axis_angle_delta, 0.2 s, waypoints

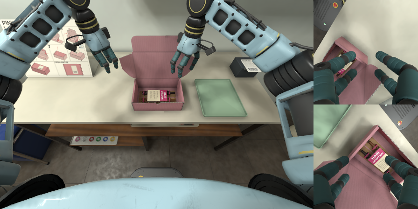R 521 -112 959, -5 5 -100, -68 73 7, 61, tips 18 -36 131, 19 41 131, -19 41 131, -19 -39 131. L 520 195 979, 2 -7 -100, 76 65 -3, 33, tips 19 25 131, 19 -25 131, -19 -24 131, -19 25 131. Base. Head 0 56. Camera 125 0 1281, 55 0 -83, 0 -100 0

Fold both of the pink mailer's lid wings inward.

right position: 1.7 -3.2 2.4; rotation: 0.16 -0.08 0.98 18.3; gripper: 4.0; thumb: 0.0 1.2 0.0; index: 0.0 -1.2 0.0; middle: 0.0 -1.2 0.0; ring: 0.0 1.2 0.0
left position: 0.9 -1.4 1.3; rotation: 0.03 0.15 -0.99 16.7; gripper: 3.3; thumb: 0.0 0.0 0.0; index: 0.0 0.0 -0.1; middle: 0.0 -0.1 0.0; ring: 0.0 0.0 0.0
base: 0.0 0.0 0.0
